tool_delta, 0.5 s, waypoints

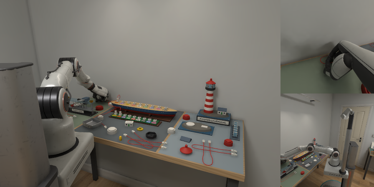R -343 537 1563, -14 92 36, 92 -1 38, 0, tips 24 59 153, 27 73 156, 10 65 87, -14 62 78, -32 60 71. Base. Camera 534, -1 29 96, 100 2 0

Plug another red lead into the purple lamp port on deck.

R502465504502500495500t504523486i505476484m500499501r500500501l501499501 B500500500
